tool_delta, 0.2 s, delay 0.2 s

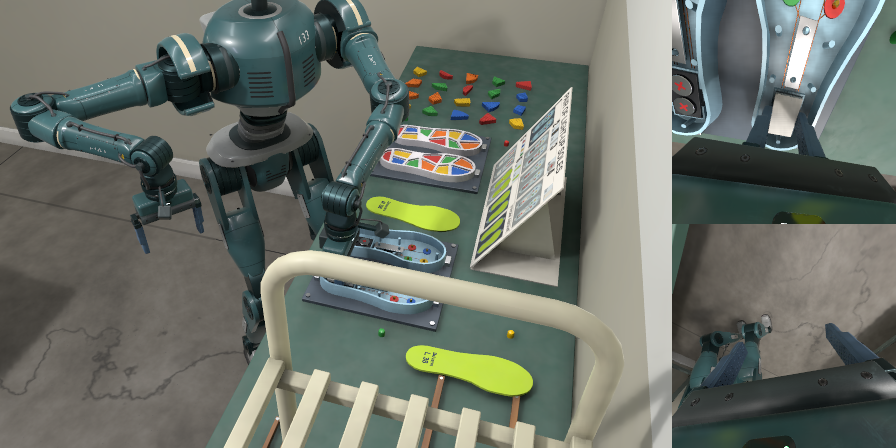R -369 878 998, 0 100 1, -86 0 -51, 110. L -10 974 972, 0 100 -1, -32 0 -95, 33. Base. Camera 1850, -2 65 76, 100 2 0

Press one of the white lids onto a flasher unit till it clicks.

R502500500500500500500 L501499500500500501515 B500500500
